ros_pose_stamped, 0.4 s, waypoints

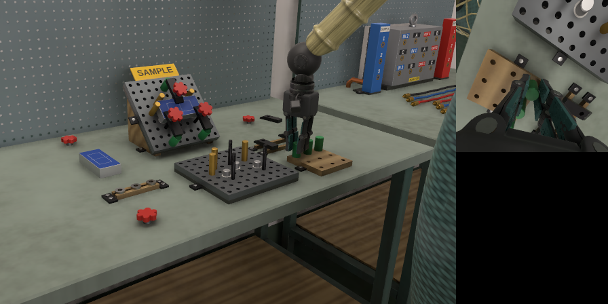R 660 -9 53, 0 -1 -100, 91 42 0, 20. Base. Camera -300 753 489, 81 -46 -36, -48 -88 3
pose: {position: {x: 0.6601, y: -0.0086, z: 0.0534}, orientation: {x: 0.536, y: 0.844, z: -0.005, w: 0.006}}
gripper: {position: 0.0201}
base: {forward: 0.0000, left: 0.0000, turn_left: 0.000}

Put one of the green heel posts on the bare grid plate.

pose: {position: {x: 0.6657, y: 0.0119, z: 0.1059}, orientation: {x: 0.537, y: 0.844, z: -0.005, w: 0.006}}
gripper: {position: 0.0002}
